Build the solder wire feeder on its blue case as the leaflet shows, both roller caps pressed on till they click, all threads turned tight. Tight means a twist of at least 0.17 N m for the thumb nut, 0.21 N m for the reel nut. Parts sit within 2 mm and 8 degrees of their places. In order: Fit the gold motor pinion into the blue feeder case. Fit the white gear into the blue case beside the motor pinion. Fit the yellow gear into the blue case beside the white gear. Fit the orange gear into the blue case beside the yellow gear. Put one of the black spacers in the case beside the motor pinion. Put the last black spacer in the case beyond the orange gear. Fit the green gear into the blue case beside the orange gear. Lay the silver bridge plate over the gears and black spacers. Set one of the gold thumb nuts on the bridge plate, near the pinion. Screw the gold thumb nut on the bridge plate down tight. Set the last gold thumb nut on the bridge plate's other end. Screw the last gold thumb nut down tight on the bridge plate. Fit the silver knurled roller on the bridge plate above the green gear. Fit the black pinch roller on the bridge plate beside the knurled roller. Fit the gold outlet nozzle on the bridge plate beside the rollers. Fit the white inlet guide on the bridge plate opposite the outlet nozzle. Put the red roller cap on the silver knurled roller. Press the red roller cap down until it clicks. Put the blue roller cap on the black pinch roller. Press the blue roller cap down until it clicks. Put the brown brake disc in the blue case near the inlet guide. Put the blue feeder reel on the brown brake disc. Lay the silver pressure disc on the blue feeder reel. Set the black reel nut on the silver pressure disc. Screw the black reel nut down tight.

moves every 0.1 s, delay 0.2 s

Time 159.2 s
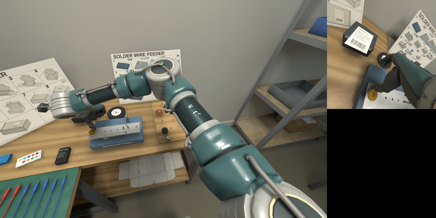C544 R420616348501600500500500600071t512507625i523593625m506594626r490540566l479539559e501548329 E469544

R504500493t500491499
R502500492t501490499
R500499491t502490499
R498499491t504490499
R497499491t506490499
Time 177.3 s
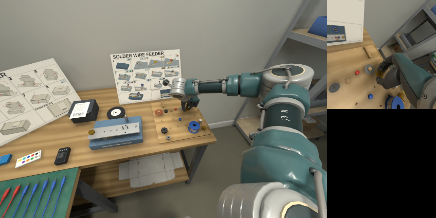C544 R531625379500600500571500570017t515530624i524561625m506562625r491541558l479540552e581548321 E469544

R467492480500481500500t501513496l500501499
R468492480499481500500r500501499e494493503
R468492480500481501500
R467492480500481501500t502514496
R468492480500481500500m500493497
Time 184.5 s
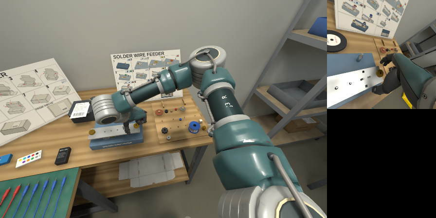C544 R468615341500600500549500587078t515500624i524593625m506593625r490540566l478539559e531542335 E469544

R500499499500458500500e539497495
R500499499501461500500
R500499498501475500500
hold
hold
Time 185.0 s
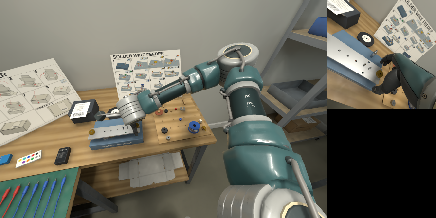C544 R468615341500600500478500597078t515500624i524593625m506593625r490540566l478539559e549540333 E469544

R499500499
hold
hold
R500502511
R499503521
R496502520
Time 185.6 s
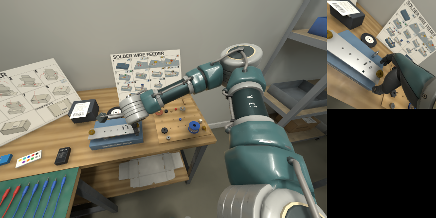C544 R468615341500600500475500597078t515500624i524593625m506593625r490540566l478539559e552540333 E469544

R492500513e495499501
R488499508e491498502
R488499506e490499502
R489499507t502505501e493501502
R492499510t502507501e495500501
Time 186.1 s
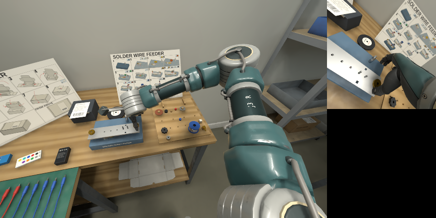C544 R465616350501600500475500597082t513496624i524593625m506593625r490540566l478539559e550541333 E469544

R496499511t500509501
R501499511t498510501
R505499509t495509501
R509499506t494506501
R511500502t492503500
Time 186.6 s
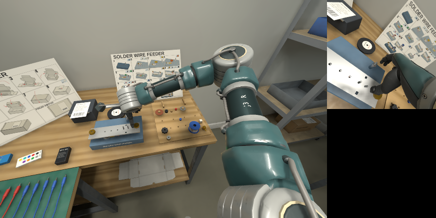C544 R462616354500600500475500597078t520500624i524593625m506593625r490540566l478539559e548541334 E469544

R511500498t493499499
R509500493t496497499
R507500490t498494499
R503499489t500493500
R499499488t502491500
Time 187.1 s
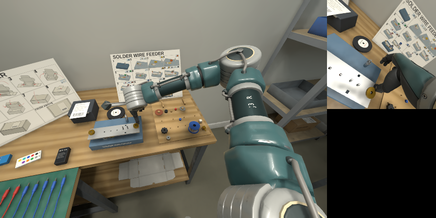C544 R466616355500600500475500597071t512507624i524593625m506593625r490540566l478539559e552541332 E469544

R494499488t504491500
R490499490t506492499
R487499494t509494500e488496502
R486499498t511498500
R488499504t512502501
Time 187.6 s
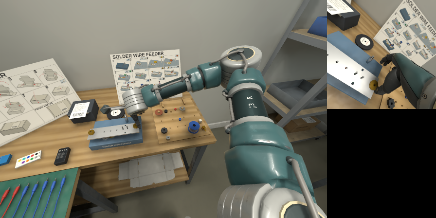C544 R466616351501600500474500597080t507498623i524593625m506593625r490540566l478539559e551541333 E469544

R491499508t509506501
R496499510t504507501
R501499510t500506501
R505499508500500501500t498505501
R507499505t495503500
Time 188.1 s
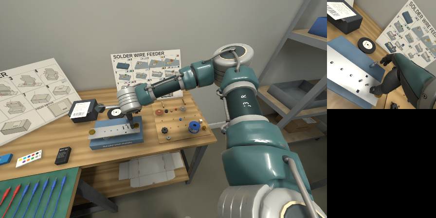C544 R462616353500600500475500597081t521497624i524593625m506593625r490540566l478539559e547540333 E469544

R510499502t493501500
R511500499t491499500
R510500494t489496500
R509501490t489493499
R505501487t491490498
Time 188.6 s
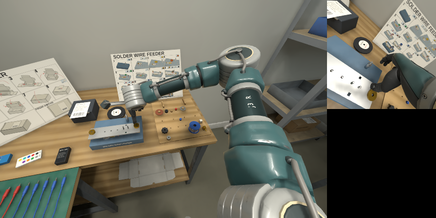C544 R465615356499600500475500597071t522507625i524593625m506593625r490540566l478539559e552541333 E469544

R499500486t496487498
R494500487t501488499
R491499490t504492499
Rt506497500e493497501
Rt507501501
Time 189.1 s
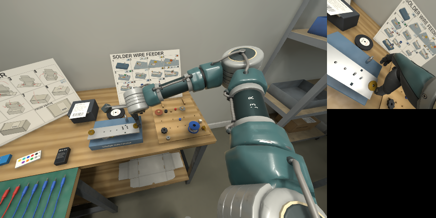C544 R467616352500600500475500597080t507498623i524593625m506593625r490540566l478539559e553541332 E469544

R499500499t507503501
R499500499t507504501
Rt506506501
R494499500t506506501
R490499502t505507501
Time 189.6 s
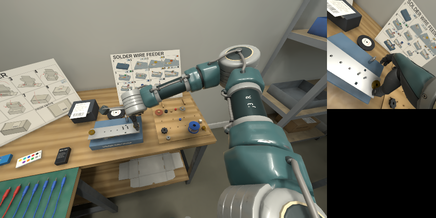C544 R465616350500600500474500597084t513494623i524593625m506593625r490540566l478539559e551541333 E469544

R489499505t504508501
R492499508t502509501
R497499510t499509501
R501500509t497506501
R505500507t496503500
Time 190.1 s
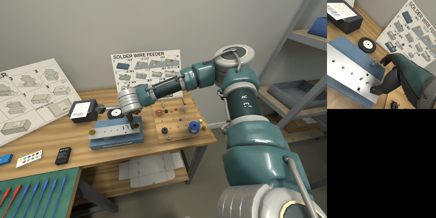C544 R462616352500600500475500597078t520500624i524593625m506593625r490540566l478539559e548541334 E469544

R508499505t495502500
R511500503t493500500
R511500499t493498500
R509500494t495495500
R507500490t495493499
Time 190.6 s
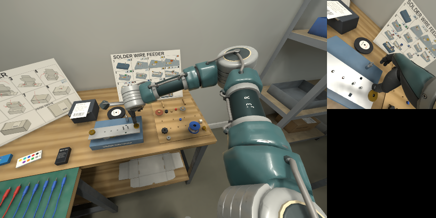C544 R464616356499600500475500597071t518507625i524593625m506593625r490540566l478539559e551542333 E469544

R503500487t497491499e502497499
R499500487t499489499
R494500487t503489499
R491499489t505490499
R488499493t508493499
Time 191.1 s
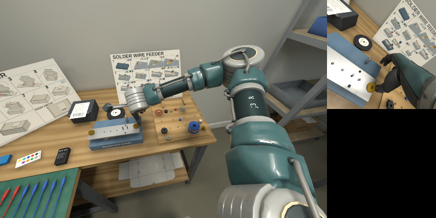C544 R467616353500600500475500597073t509505625i524593625m506593625r490540566l478539559e553541332 E469544

R487499498t510498500
R488499504t510502501
R491498508t509505501
R496499510t504507501
R500499510t500507501
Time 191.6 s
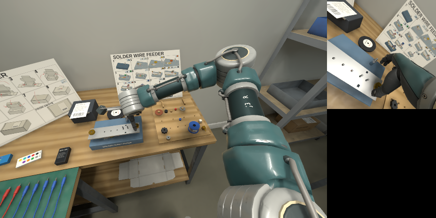C544 R462616351500600500474500597086t515492623i524593625m506593625r490540566l478539559e548541334 E469544

R504499508t498505501
R508499506t495505501
R510500502t492504500
R512500499t490502500
R511501494t488498499
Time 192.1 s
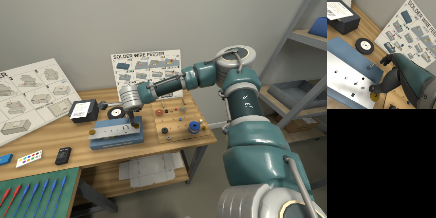C544 R463616356499600500475500597078t525500624i524593625m506593625r490540566l478539559e550541333 E469544

R509501490t488494499e506498498
R504501487t490491499
R499500486t495488499
R494500487t500489499
R491499490t504491499
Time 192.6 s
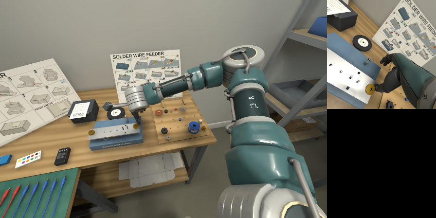C544 R467616354499600500475500597070t510508624i524593625m506593625r490540566l478539559e553541332 E469544

Rt506495500
R497499497t509499501
Rt510501501
Rt509503501
Rt508505501
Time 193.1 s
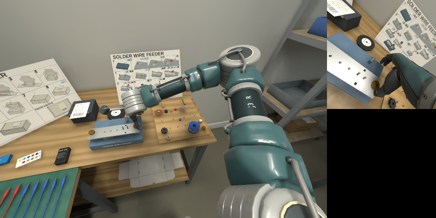C544 R465616351500600500474500597084t508494623i524593625m506593625r490540566l478539559e551541333 E469544

R497499500t507506501
R495499501t506507501
R493499502t505508501
R493499503t503509501
R494499503t501510501
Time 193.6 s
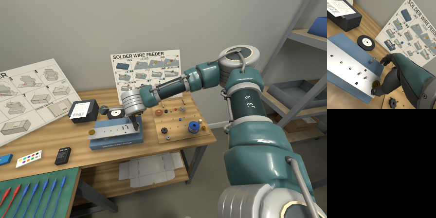C544 R465616350500600500474500597083t516495624i524593625m506593625r490540566l478539559e550541333 E469544

R495499504t498510501
R497499505t497509501
R498499505t495508501
R499499505t494506501
R501499505t493504500
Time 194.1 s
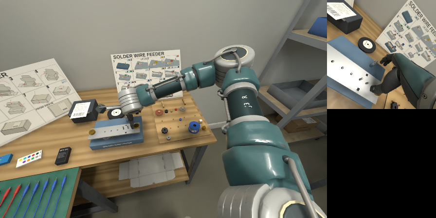C544 R462616352500600500475500597077t521501624i524593625m506593625r490540566l478539559e548541334 E469544

R503500504t493501500
R504500504t492500500
R505500503t491498499
R506500502t491496499
R507500500t492494499
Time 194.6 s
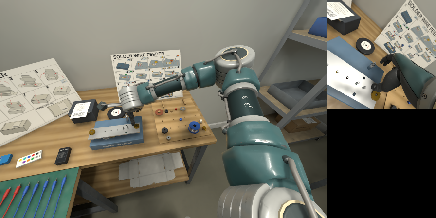C544 R462616355499600500475500597071t519507625i524593625m506593625r490540566l478539559e549541333 E469544

R507499498t495493499
R506499496t496492499
R505500495t498491499
R504500494t499490498
R503500492t502490498e502497499
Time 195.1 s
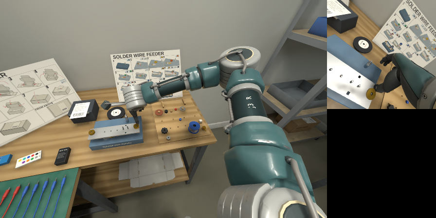C544 R465616356499600500475500597071t511507625i524593625m506593625r490540566l478539559e552542332 E469544

R502499491t503490499
R499499491t505491499
R498499492t506492499
R496500492t508495500
R495499493t509497500
